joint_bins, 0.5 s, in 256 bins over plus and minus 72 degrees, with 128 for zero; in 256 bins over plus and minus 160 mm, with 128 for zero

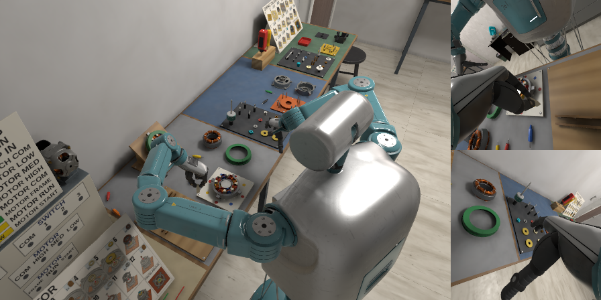R joints 101 47 -99 129 51 -93 106, 466 -199 123, 0 0 -100, 92 -39 0, 96, tips 15 -32 111, 21 125 112, 4 125 112. L joints 97 40 -97 81 127 -80 -91, 477 176 100, 0 1 -100, 59 81 1, 0, tips 15 -36 124, 16 -57 125, 6 -44 66. Torso joints 280. Base. Camera -190 556 1062, 56 -42 -71, -61 -80 0

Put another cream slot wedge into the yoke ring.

128 128 128 128 128 128 128 255 128 128 128 128 128 128 128 128 128 138 133 115 163 108 179 203 0 128 128 128 128 128 128 128 128 127 127 128 128 128
